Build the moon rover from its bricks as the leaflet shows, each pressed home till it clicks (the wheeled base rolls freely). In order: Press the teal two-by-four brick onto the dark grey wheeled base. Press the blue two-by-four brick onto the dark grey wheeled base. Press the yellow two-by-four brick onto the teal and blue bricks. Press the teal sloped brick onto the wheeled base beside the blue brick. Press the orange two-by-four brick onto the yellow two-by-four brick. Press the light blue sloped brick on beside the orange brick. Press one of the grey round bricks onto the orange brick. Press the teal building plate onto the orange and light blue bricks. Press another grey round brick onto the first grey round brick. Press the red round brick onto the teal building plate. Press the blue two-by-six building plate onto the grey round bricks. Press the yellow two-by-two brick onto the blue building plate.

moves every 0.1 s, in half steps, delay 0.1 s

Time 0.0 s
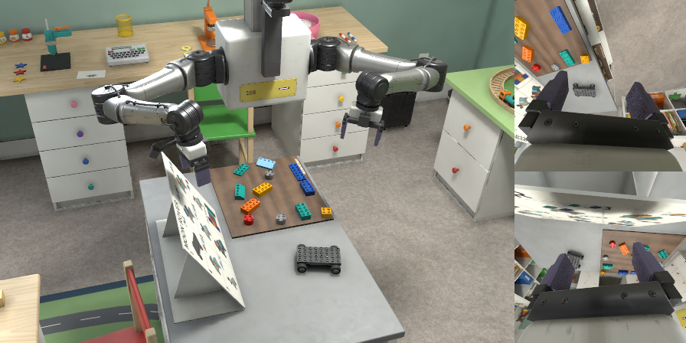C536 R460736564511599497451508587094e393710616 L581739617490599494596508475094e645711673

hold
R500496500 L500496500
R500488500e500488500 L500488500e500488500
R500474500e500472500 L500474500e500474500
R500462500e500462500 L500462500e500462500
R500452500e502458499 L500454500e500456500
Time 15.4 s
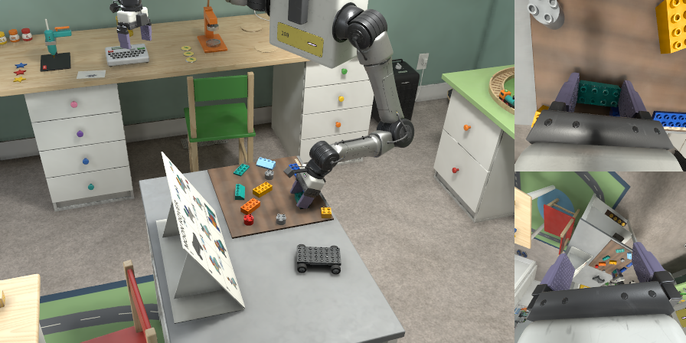C536 R400696694503599489551508585094e412670777 L537797613459591489474500597062e622762665

L502476499
L500462494
L499454490
L498454470500502500500
L497462447500504500500
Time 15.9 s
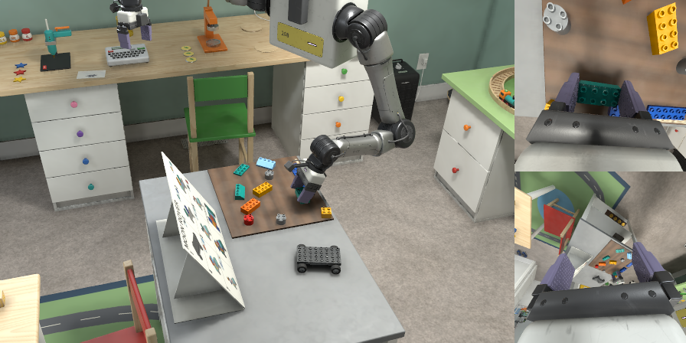C536 R400696694503599489551508585094e412670777 L537789611459591489474500597062e622761660

L496472422500508500500e480490436
L495480407500514500500e475484427
L494484400500516500500
L494486397500514500500
L495490399500514500500
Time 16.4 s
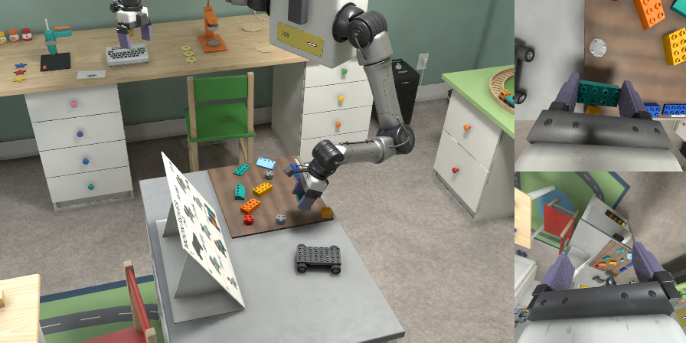C536 R400696694503599489551508585094e412670777 L535782588458591494485500599062e616756640

L497490400500514500500
L497490400498514501500
L495490399498514501500
L495494402499514498500
L496500409499512498500
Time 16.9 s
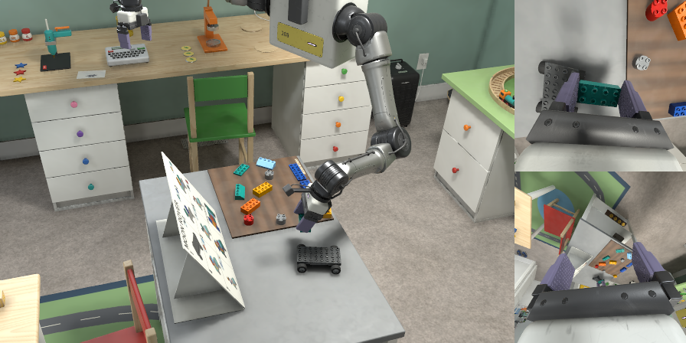C536 R400696694503599489551508585094e412670777 L534780561457590500499499600062e605746621

L497506429499508498500
L499512453
L498518476
L499520490
L499514498
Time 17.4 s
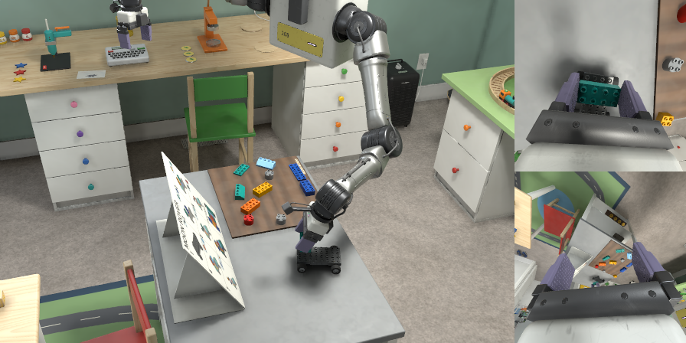C536 R400696694503599489551508585094e412670777 L534783546458591502504500600062e598742614

L500508500
L500504500
hold
hold
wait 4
L495504504500502503500
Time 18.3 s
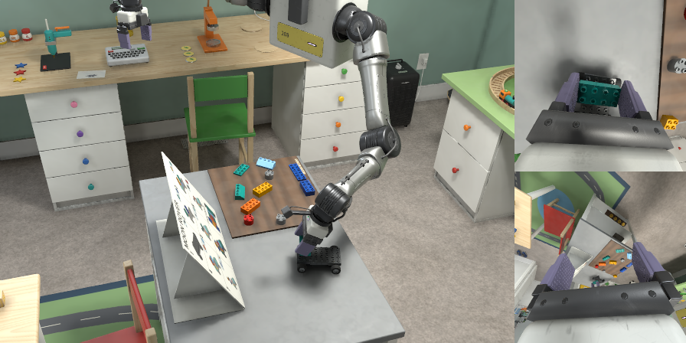C536 R400696694503599489551508585094e412670777 L534784546458591502504500600062e597742614

L490510506
L492514506
L497514503
L502514499
L502514499
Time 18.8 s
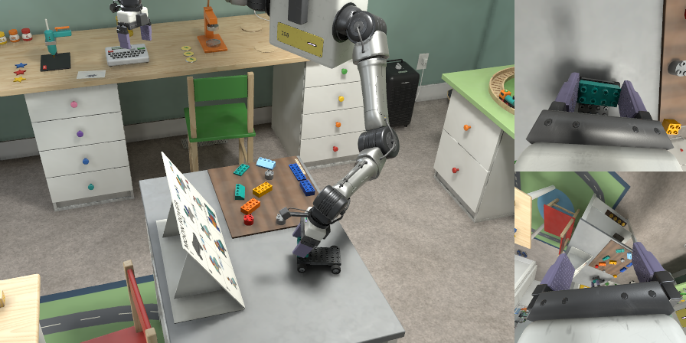C536 R400696694503599489551508585094e412670777 L533788547457590502504500600062e596743615

L500510500
L500508500
L500506500
L500504500
hold
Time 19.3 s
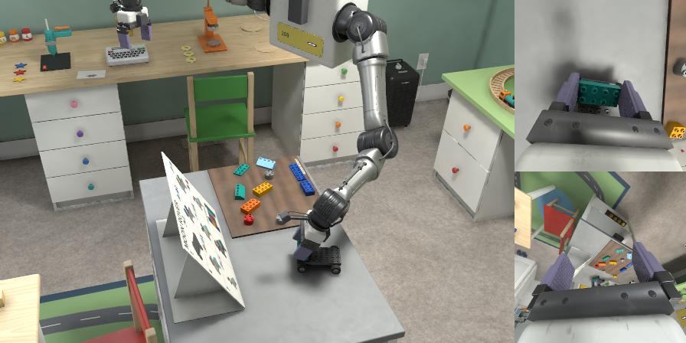C536 R400696694503599489551508585094e412670777 L533790547457590502504500600062e596743616

L500502500
L500502500
L498504501
L500504503
L501504504
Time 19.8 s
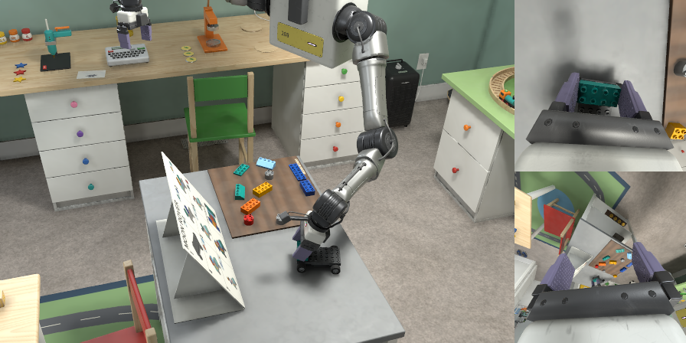C536 R400696694503599489551508585094e412670777 L532790547457590502504500600062e596743616

L501504502
L500504500
L500508500
L500512503
L501516504
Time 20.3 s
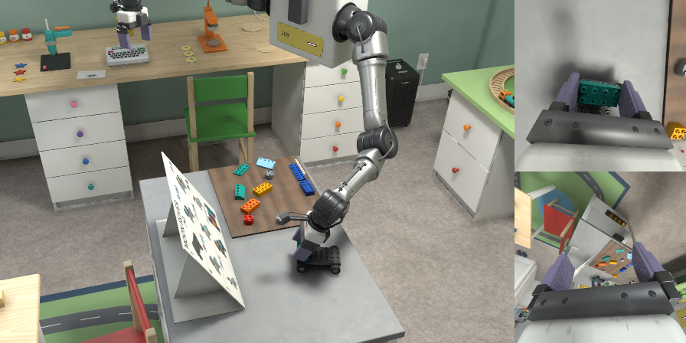C536 R400696694503599489551508585094e412670777 L532790547457590502504500600062e596743616

L502520506502500499500
L502526509
L502530512
L500530513502500499500
L502534514503500497500
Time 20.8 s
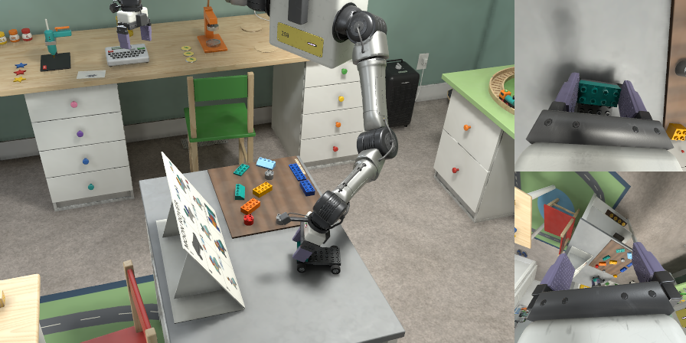C536 R400696693503599489551508585094e412670777 L532791547457590502504500600062e596744616

L503534516
hold
hold
hold
hold
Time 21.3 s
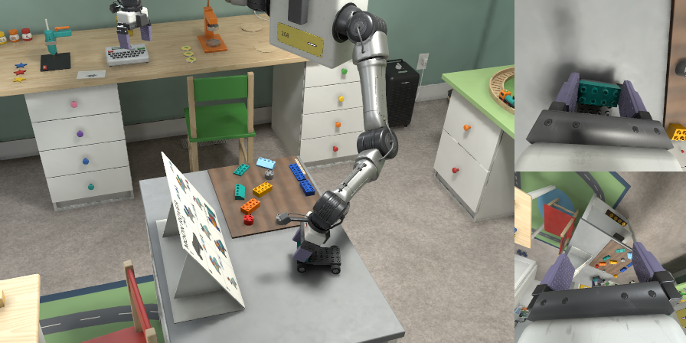C536 R400696693503599489551508585094e412670777 L533791547457590502504500600062e596744616

hold
hold
L501524510502500499500
L500512506
L500506503500500500500
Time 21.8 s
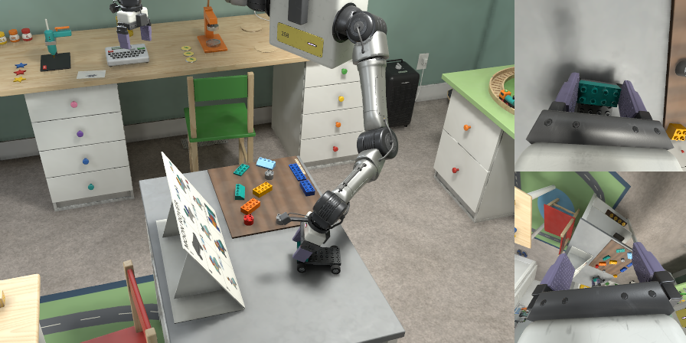C536 R400696694503599489551508585094e412670777 L533791547457590502504500600062e596744616

L498500501501500502510
L500500500501500502508
hold
hold
hold
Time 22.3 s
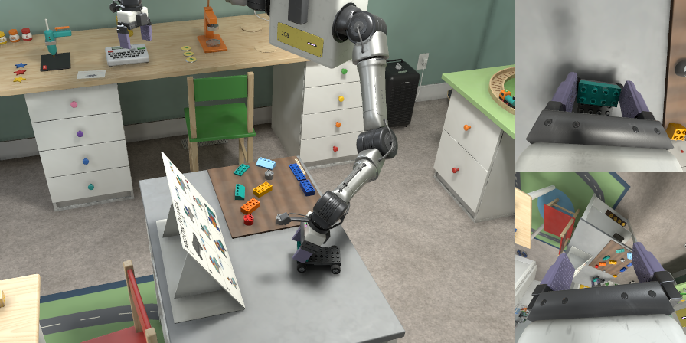C536 R400696694503599489551508585094e412670777 L533791547457590502504499600072e595743616

hold
L500498500
L500488500
L500476500
L501464504
L503460513e515504505
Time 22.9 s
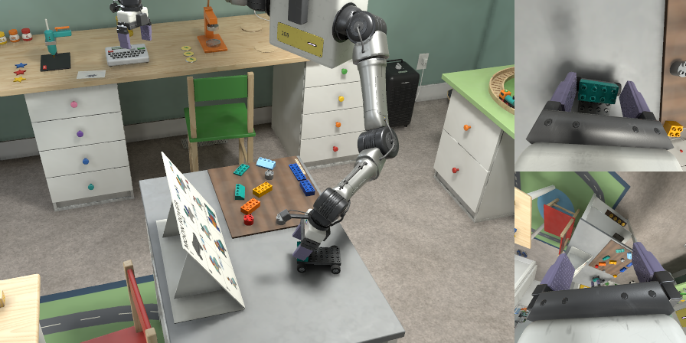C536 R400696694503599489551508585094e412670777 L532786548457590502504499600070e597743615

L509468535
L514480559500496500507
L519492581499492498500
L521502595500488500500
L522506602502486499500
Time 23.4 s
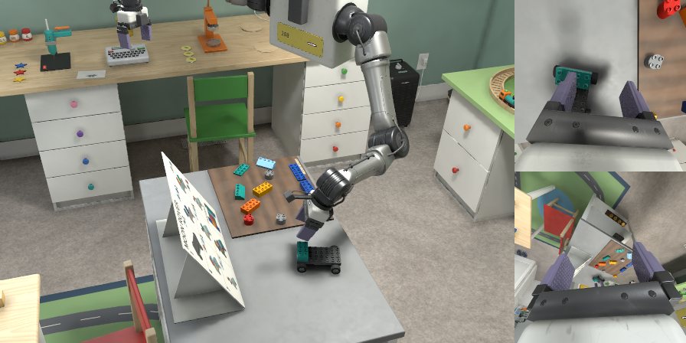C536 R400696694503599489551508585094e412670777 L537781567457590498497500600077e610749626

L523510604502486499500e554532572
L522510600500486500500e549528576
L522510602500488500500e548524578
L523508601502488499500e545520577
L523510601502486499500
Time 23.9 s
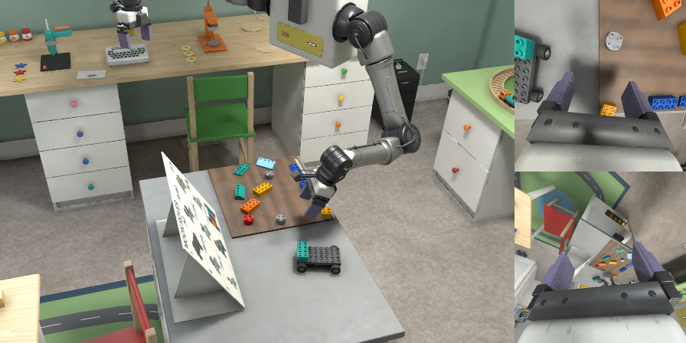C536 R400696694503599489551508585094e412670777 L542783592458591494486500599077e623756646

L522510600502486499500
L522508600502486499500
L522508600502486499500
L522508600502488499500e528502594
L519508584500492500500
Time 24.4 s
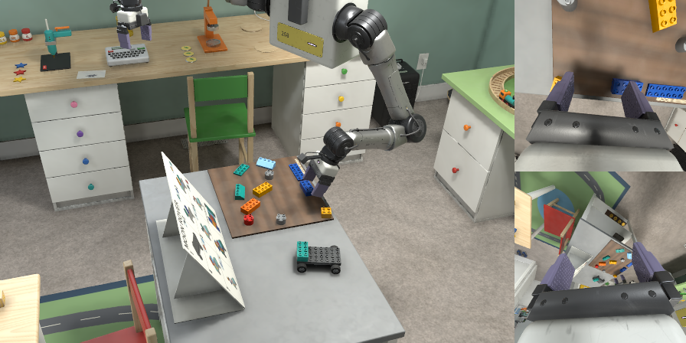C536 R400696694503599489551508585094e412670777 L549785622461591489472500596077e633758670

L513506565500494500500
L509504542
L506502526
L503502516
L501502510
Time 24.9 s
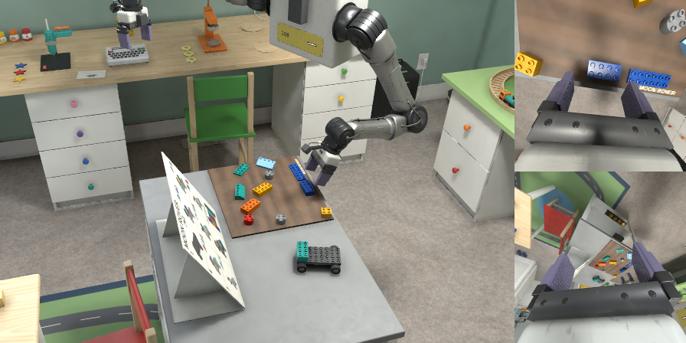C536 R400696694503599489551508585094e412670777 L551786631461591488470500595077e636757680

hold
L500500500
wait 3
L494504500
L485512497
L475522495
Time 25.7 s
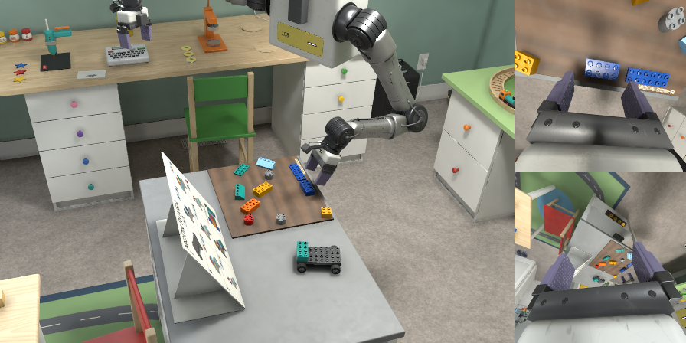C536 R400696694503599489551508585094e412670777 L550787631461591488470500595077e635757680

L468532493
L469534495
L476534497
L487526498
L496518498
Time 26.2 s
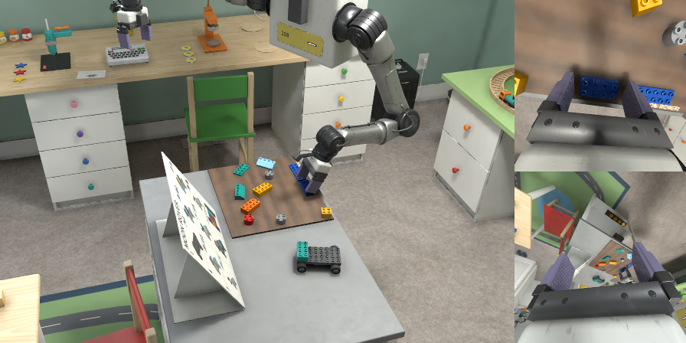C536 R400696694503599489551508585094e412670777 L543796630461591488470500595077e629761680

L500510500
hold
hold
L500500500500500500460
L502500499500500500460
L500500500500500500460
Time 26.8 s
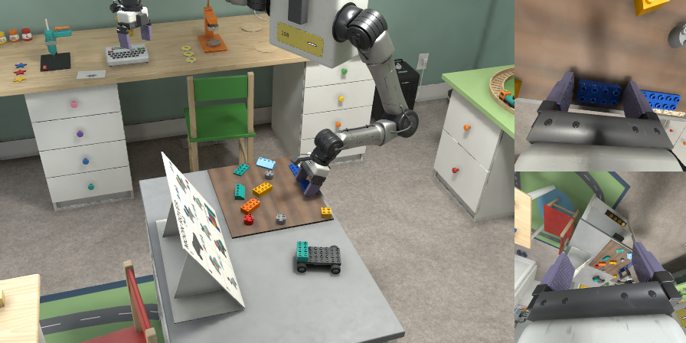C536 R400696694503599489551508585094e412670777 L543797629461591488470500595072e629761680

L500500500
L500500500500500500460
L500500500500500500490
L500500500500500500490
L500500500500500500490
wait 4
L500488500
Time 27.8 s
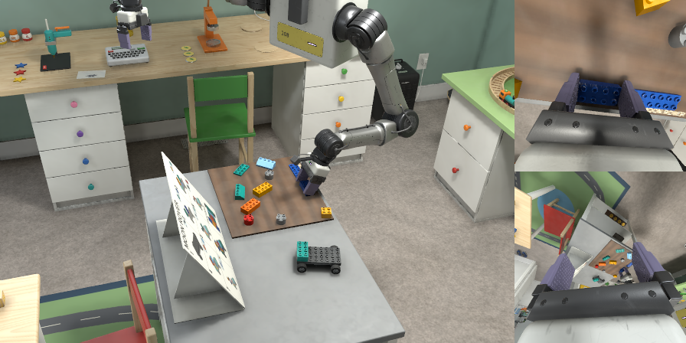C536 R400696694503599489551508585094e412670777 L543797629461591488470500595062e629761680

L500472500
L502460496
L501454486e496502483
L503456463500502500500e492502462
L502464438500506500500e492500441
